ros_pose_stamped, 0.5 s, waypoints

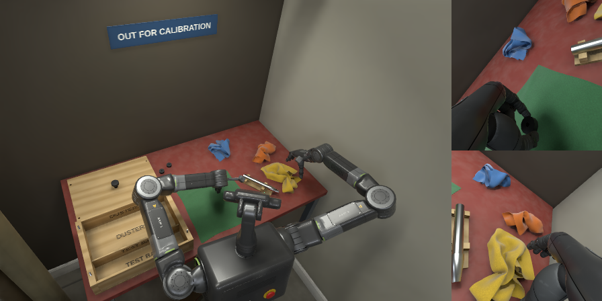R 404 -473 999, 0 0 -100, 100 0 0, 96, tips 15 -12 123, 21 106 124, 4 106 125, -13 107 122, -28 104 102. L 477 -101 907, 0 0 -100, -95 31 0, 12, tips 15 -28 124, 15 -65 125, 7 -45 63, -10 -42 57, -22 -41 52. Base. Camera -317 306 2026, 64 -34 -69, -39 -91 9
right_pose: {position: {x: 0.4038, y: -0.4728, z: 0.9994}, orientation: {x: -0.707, y: -0.707, z: -0.001, w: 0.001}}
right_gripper: {position: 0.0960}
right_thumb: {thumb_x: 0.0149, thumb_y: -0.0120, thumb_z: 0.1231}
right_index: {index_x: 0.0211, index_y: 0.1056, index_z: 0.1242}
right_middle: {middle_x: 0.0039, middle_y: 0.1063, middle_z: 0.1253}
right_ring: {ring_x: -0.0126, ring_y: 0.1067, ring_z: 0.1216}
right_little: {little_x: -0.0282, little_y: 0.1043, little_z: 0.1022}
left_pose: {position: {x: 0.4769, y: -0.1005, z: 0.9071}, orientation: {x: 0.585, y: -0.811, z: 0.001, w: 0.001}}
left_gripper: {position: 0.0115}
left_thumb: {thumb_x: 0.0151, thumb_y: -0.0282, thumb_z: 0.1237}
left_index: {index_x: 0.0151, index_y: -0.0646, index_z: 0.1247}
left_middle: {middle_x: 0.0067, middle_y: -0.0449, middle_z: 0.0632}
left_ring: {ring_x: -0.0096, ring_y: -0.0416, ring_z: 0.0569}
left_little: {little_x: -0.0216, little_y: -0.0407, little_z: 0.0516}
base: {forward: 0.0000, left: 0.0000, turn_left: 0.000}

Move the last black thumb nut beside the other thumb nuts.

right_pose: {position: {x: 0.4046, y: -0.4724, z: 0.9989}, orientation: {x: -0.707, y: -0.707, z: 0.000, w: 0.001}}
left_pose: {position: {x: 0.5534, y: -0.0382, z: 0.9069}, orientation: {x: 0.612, y: -0.791, z: 0.000, w: -0.001}}
left_gripper: {position: 0.0000}
left_thumb: {thumb_x: 0.0159, thumb_y: -0.0386, thumb_z: 0.1210}
left_index: {index_x: 0.0163, index_y: -0.0550, index_z: 0.1221}
left_middle: {middle_x: 0.0067, middle_y: -0.0448, middle_z: 0.0623}
left_ring: {ring_x: -0.0101, ring_y: -0.0421, ring_z: 0.0564}
left_little: {little_x: -0.0214, little_y: -0.0411, little_z: 0.0511}
